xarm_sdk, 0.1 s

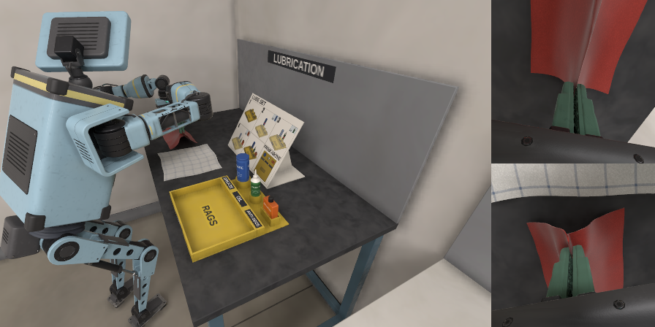R 519 -7 81, 0 0 -100, -93 37 0, 2. L 594 185 82, -1 1 -100, -93 37 1, 2. Base. Camera -251 -993 629, 68 50 -53, 59 -81 -1
right.set_servo_cartesian([519.2, -6.6, 80.7, 179.8, 0.2, -111.5])
right.set_gripper_position(18)
left.set_servo_cartesian([593.5, 185.2, 81.8, 179.6, 0.2, -111.8])
left.set_gripper_position(18)
base.move(0.0, 0.0, 0.0)

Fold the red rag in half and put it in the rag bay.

right.set_servo_cartesian([519.5, -45.9, 114.3, 179.8, 0.2, -105.5])
right.set_gripper_position(0)
left.set_servo_cartesian([573.8, 153.2, 116.2, 179.7, 0.2, -105.8])
left.set_gripper_position(0)
